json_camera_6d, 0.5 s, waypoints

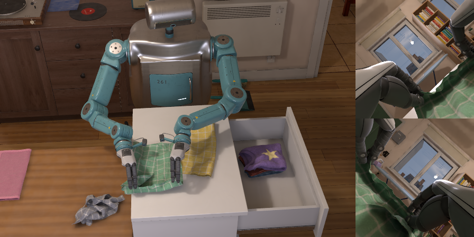R -165 246 1815, 13 99 2, 13 0 -99, 7, tips 15 35 125, 21 56 126, 4 57 126. L -9 223 1804, -4 100 1, 8 0 100, 0, tips 14 -38 126, 22 -50 125, 4 -49 125. Base. Camera 1600, -2 -76 -65
{"right": {"position": [-0.165, 0.246, 1.815], "rotation": [0.983, -0.132, 0.129, 0.130, -0.001, -0.991], "gripper": 0.007, "thumb": [0.015, 0.035, 0.125], "index": [0.021, 0.056, 0.126], "middle": [0.004, 0.057, 0.126]}, "left": {"position": [-0.009, 0.223, 1.804], "rotation": [-0.995, -0.045, 0.084, 0.084, -0.002, 0.996], "gripper": 0.000, "thumb": [0.014, -0.038, 0.126], "index": [0.022, -0.050, 0.125], "middle": [0.004, -0.049, 0.125]}, "base": [0.000, 0.000, 0.000]}

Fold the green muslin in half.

{"right": {"position": [-0.165, 0.245, 1.815], "rotation": [0.983, -0.132, 0.129, 0.130, -0.001, -0.991], "gripper": 0.000, "thumb": [0.015, 0.045, 0.124], "index": [0.021, 0.048, 0.125], "middle": [0.004, 0.047, 0.125]}, "left": {"position": [-0.009, 0.223, 1.804], "rotation": [-0.995, -0.045, 0.084, 0.084, -0.002, 0.996], "gripper": 0.000, "thumb": [0.016, -0.049, 0.123], "index": [0.021, -0.043, 0.124], "middle": [0.004, -0.048, 0.125]}, "base": [0.000, 0.000, 0.000]}
